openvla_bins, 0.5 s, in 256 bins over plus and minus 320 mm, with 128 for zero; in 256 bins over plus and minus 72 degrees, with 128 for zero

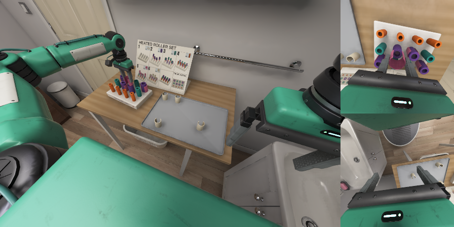R 179 71 216, -1 63 78, -92 -30 24, 110. L -262 -214 703, 0 63 77, -87 -38 32, 43. Camera 559, 0 -63 -77

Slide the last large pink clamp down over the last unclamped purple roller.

128 128 128 128 128 128 255 128 132 134 128 128 128 89
